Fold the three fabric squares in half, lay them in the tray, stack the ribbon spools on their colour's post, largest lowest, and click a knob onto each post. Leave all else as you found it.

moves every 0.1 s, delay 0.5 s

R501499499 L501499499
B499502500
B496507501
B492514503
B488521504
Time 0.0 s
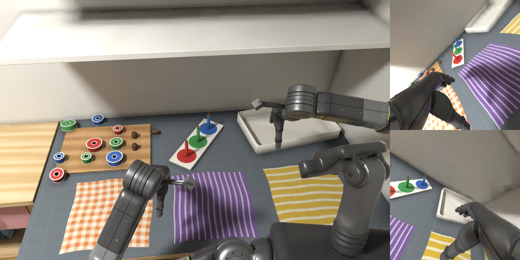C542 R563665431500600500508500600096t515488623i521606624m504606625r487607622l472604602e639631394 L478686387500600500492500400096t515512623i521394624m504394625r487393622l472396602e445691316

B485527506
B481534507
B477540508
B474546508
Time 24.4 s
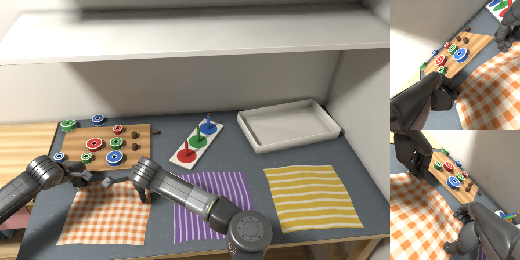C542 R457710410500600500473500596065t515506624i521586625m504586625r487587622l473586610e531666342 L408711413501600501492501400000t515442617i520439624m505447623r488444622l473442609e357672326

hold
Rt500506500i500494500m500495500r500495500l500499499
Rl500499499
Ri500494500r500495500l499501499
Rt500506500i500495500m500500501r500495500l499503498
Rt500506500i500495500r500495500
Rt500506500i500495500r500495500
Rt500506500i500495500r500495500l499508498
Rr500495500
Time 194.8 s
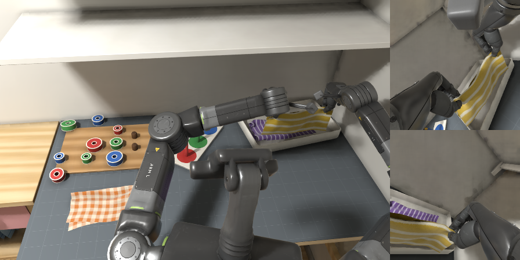C542 R613669474502595531507469595000t514530624i520544623m505545625r487547622l472549610e637661368 L568669464508595529474530408000t516466624i522452625m504452625r488453622l472451609e481651417

hold
R499502503
hold
hold
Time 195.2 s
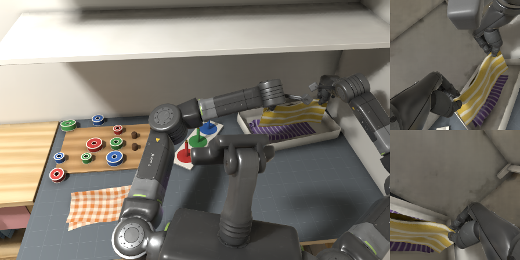C542 R612668479502595531506469595000t514530624i520544623m505545625r487547622l472549610e638661374 L568668469508595530475531408000t516466624i522452625m504452625r488453622l472451609e481651421

hold
hold
hold
hold
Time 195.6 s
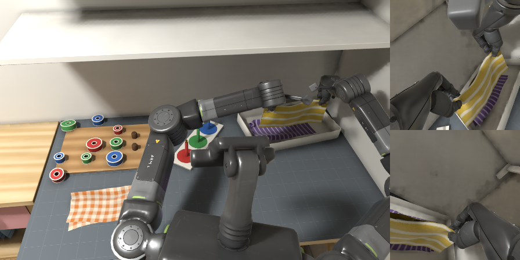C542 R612669480502595531506469595000t514530624i520544623m505545625r487547622l472549610e637661374 L568669469508595529475530408000t516466624i522452625m504452625r488453622l472451609e481651421

hold
hold
hold
hold
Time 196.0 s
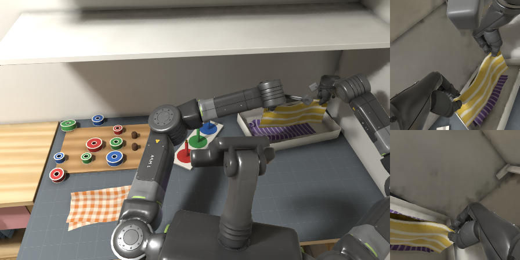C542 R612669479502595531506469595000t514530624i520544623m505545625r487547622l472549610e637661374 L568669469508595530475531408000t516466624i522452625m504452625r488453622l472451609e481651421

hold
R500501498499500500500 L500501498499499500500
R502505498497500500500 L502505497498498500500
R504510497495500500500 L504510497496497501500
